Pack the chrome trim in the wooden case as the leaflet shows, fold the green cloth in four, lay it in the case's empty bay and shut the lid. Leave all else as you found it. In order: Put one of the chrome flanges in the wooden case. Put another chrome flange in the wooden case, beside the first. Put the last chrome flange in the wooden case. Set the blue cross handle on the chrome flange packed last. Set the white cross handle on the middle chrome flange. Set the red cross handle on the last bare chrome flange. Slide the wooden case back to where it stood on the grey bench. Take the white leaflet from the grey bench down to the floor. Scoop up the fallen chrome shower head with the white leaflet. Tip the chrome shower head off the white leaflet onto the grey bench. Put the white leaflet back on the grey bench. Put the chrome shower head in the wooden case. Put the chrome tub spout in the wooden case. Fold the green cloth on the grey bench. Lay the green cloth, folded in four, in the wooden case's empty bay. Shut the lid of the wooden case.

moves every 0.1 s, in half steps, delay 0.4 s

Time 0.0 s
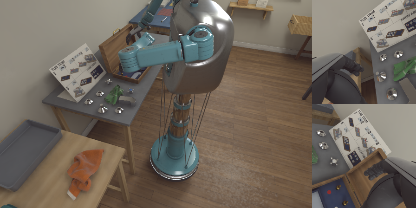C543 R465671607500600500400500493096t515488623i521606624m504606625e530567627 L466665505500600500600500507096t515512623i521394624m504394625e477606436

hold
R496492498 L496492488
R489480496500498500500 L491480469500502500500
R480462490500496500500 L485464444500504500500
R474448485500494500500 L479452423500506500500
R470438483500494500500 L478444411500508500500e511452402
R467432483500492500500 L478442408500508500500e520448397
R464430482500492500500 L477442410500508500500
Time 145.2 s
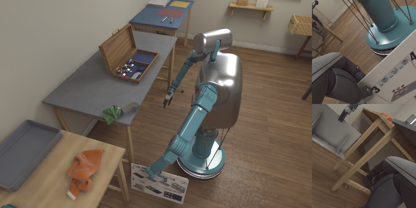C543 R532805568484597480441474424040t515509625i515584625m507544574e589710625 L512817409498600493470493405000t516455623i521443625m504442624e535706393

R500542500e498544507 L500540500e512546493
R500550500499500498500e498552504 L502548499499500498500e510556497
R500552500e498552504 L500550500e507556500
R500550500e498550504 L500548500e504550499
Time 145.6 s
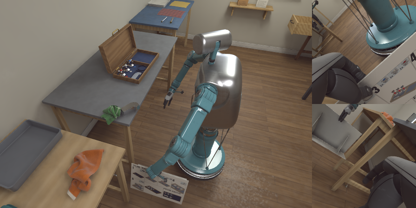C543 R532808568484597480440474424040t515509625i515584625m507544574e589715625 L512821409498600493470493405000t516455623i521443625m504442624e538712392

R500542500e499544508 L501540502e502542496
R501540502e499542508 L501538502e501538494
R500538500e499542508 L499536498e501536494
R500540500e499544508 L500540500e500540497
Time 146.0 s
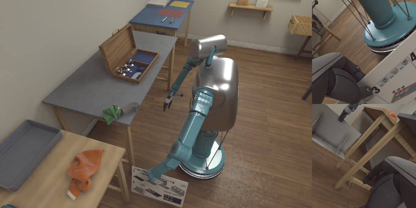C543 R532819568485597479440474424040t515509625i515584625m507544574e588726626 L512831408499600493470493405000t516455623i521443625m504442624e539723392

R500540500e499544508 L502538499e499538496
R500540500e497544510 L500536500e499538496
R500540500e499544508 L500538500e499540496
R500540500e499544508 L501540502e498540497
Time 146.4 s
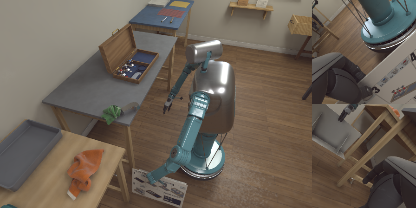C543 R532828568485597479440474424040t515509625i515584625m507544574e588735628 L512840408499600493470493405000t516455623i521443625m504442624e539732391

R502542499e499544508 L500540500e499540498
R500542500e498546507 L500540500e499542498
R500542500e499544508 L500540500e499542498
R500540500e499544508 L500538500e499540498
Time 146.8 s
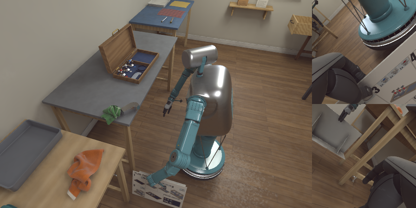C543 R533836568485597479440474424040t515509625i515584625m507544574e587744629 L513849408499600493470493405000t516455623i521443625m504442624e539740391

R500538500e499542508 L500536500e500536497
R500538500e499542508 L500536500e499538498
R500540500e500544507 L498538501e500540500
R498540501e500544507 L498538501e503542500
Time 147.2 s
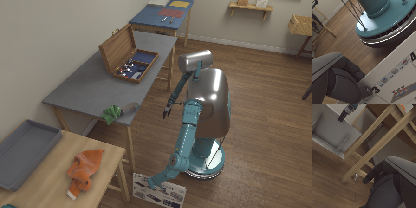C543 R533845568485597479440474424040t515509625i515584625m507544574e587753631 L513857408499600493470493405000t516455623i521443625m504442624e539749391

R498536501e499542508 L498536501e504540499
R498528501501500502500e500536513 L498528501501500502500e504532495
R498518501e500526510 L498518501e509524496
L497508500e513518500
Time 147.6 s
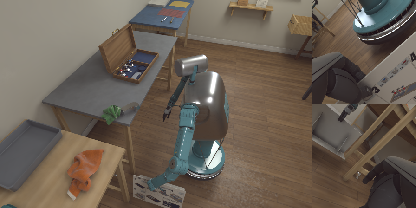C543 R533854568485597479440474424040t515509625i515584625m507544574e587763632 L512866409499600493470493405000t516455623i521443625m504442624e539757391

hold
R500502500
L500500500
hold
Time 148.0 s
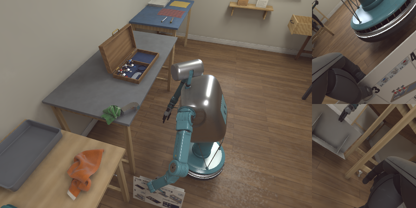C543 R532859568485597480440474424040t515509625i515584625m507544574e587768634 L512871409498600493470493405000t516455623i521443625m504442624e541763390

hold
L500500500
L498504501
L500508503498500501500
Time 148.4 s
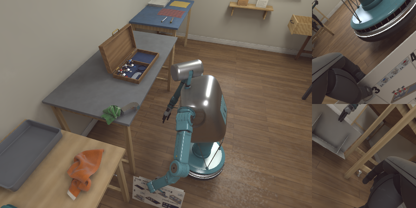C543 R532859568484597480440474424040t515509625i515584625m507544574e587768634 L512871409498600493470493405000t516455623i521443625m504442624e541763390

L500510503
L500510503498502501500
L498512504
L498512504
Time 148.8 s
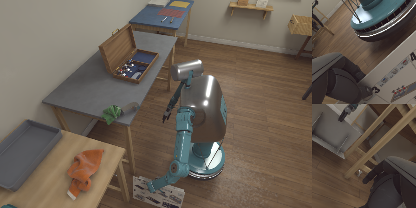C543 R532859568484597480440474424040t515509625i515584625m507544574e587768634 L512872409498600493470493405000t516455623i521443625m504442624e541764391

L500510503498500501500
L498508504
L498510504497500500500
L500510503
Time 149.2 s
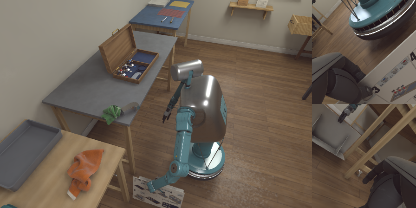C543 R532859568484597480440474424040t515509625i515584625m507544574e586768634 L512875410497600492469492405000t516455623i521443625m504442624e541767392

L500510503498502501500
L500508503
L498508501
L500508500
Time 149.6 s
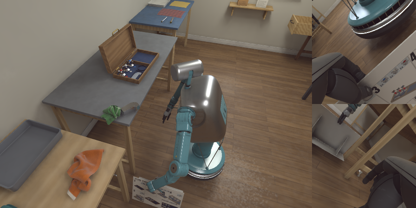C543 R532859568484597480440474424040t515509625i515584625m507544574e586768634 L511877410497600491469490405000t516455623i521443625m504442624e541769394

L500508500
L500508500
L500508500m500506498
L500508500
